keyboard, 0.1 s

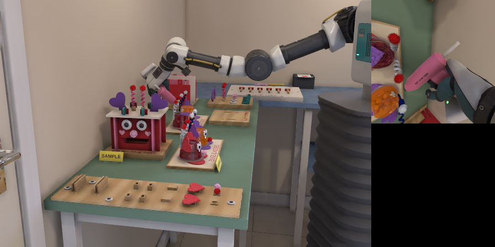R -104 323 1584, 6 77 63, -85 37 -37, 1, tips 14 20 125, 19 34 102, 5 37 103, -8 23 73, -16 26 85. Base. Camera 434, 0 27 96, 100 0 0

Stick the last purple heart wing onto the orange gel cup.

> d7 r16 w2 i9 q8 l3 x1
